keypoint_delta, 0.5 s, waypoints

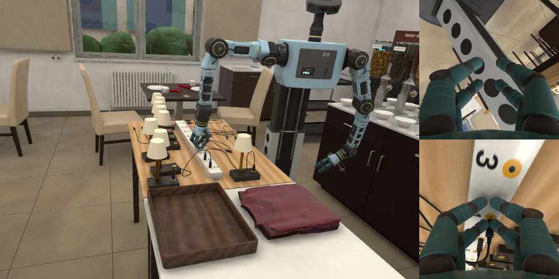R -17 614 1508, -8 97 23, -83 6 -55, 3, tips 18 -10 131, 19 9 130, -19 8 130, -19 -8 130. L 742 798 1698, -77 63 -1, -43 -53 -73, 17, tips 19 17 131, 19 -17 131, -19 -16 131, -19 17 131. Base. Camera 1465, 2 36 93, 100 -7 0

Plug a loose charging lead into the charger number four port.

R498504500497499500504499505t500505498i500495498m500495498r500504498 L499500500499497497503502504t500500499i500499499m500500500r500500500 B500500500
